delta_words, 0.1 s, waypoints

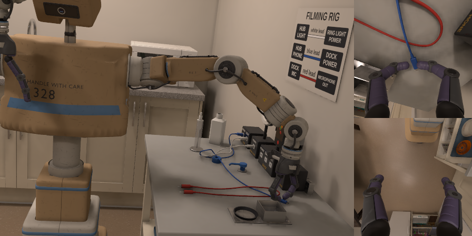R -421 236 918, 0 100 0, 99 0 13, 126, tips 0 -74 146, 0 74 147. L 386 526 1088, -2 100 -1, 81 2 58, 14, tips 0 16 130, 0 -15 130. Base. Camera 533, 3 26 96, 99 -11 0

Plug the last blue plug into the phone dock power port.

R up 1 away 1 tipaway 0 L right 0 tipnear 1 ccw 2 tipleft 1 close 4t500497500i500503500 B500500500
